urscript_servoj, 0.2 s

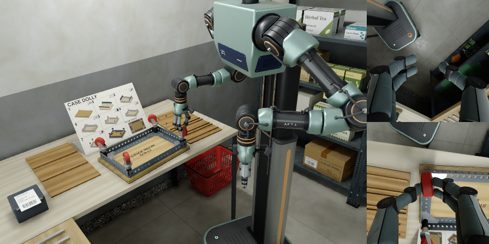R joints -30 12 124 10 -94 -24, 258 -272 136, 0 0 -100, 86 50 0, 14, tips 0 -17 145, 12 14 145, -12 15 146. L joints -37 46 138 35 -90 -89, 235 313 216, 0 0 -100, 53 85 0, 39, tips 0 29 145, 12 -27 146, -12 -27 146. Torso joints 917. Base. Camera 693 1065 895, -28 -84 -46, -94 34 -6
servoj([-0.5155, 0.2035, 2.1621, 0.1771, -1.6339, -0.4133]) # right
rq_move(226) # right
set_thumb([0.000, -0.017, 0.145]) # right
set_index([0.012, 0.014, 0.145]) # right
set_middle([-0.012, 0.015, 0.146]) # right
servoj([-0.6508, 0.8113, 2.4150, 0.6173, -1.5778, -1.5524]) # left
rq_move(177) # left
set_thumb([0.000, 0.029, 0.145]) # left
set_index([0.012, -0.027, 0.146]) # left
set_middle([-0.012, -0.027, 0.146]) # left
set_torso([0.917])
set_base([0.000, 0.000, 0.0000])

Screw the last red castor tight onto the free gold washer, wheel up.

servoj([-0.4966, 0.1888, 2.1533, 0.1654, -1.6465, -0.0043]) # right
rq_move(255) # right
set_thumb([0.000, 0.004, 0.135]) # right
set_index([0.012, 0.000, 0.139]) # right
set_middle([-0.012, 0.000, 0.139]) # right
servoj([-0.6511, 0.8129, 2.4137, 0.6187, -1.5757, -1.5521]) # left
set_index([0.012, -0.028, 0.146]) # left
set_base([0.000, 0.000, -0.0004])
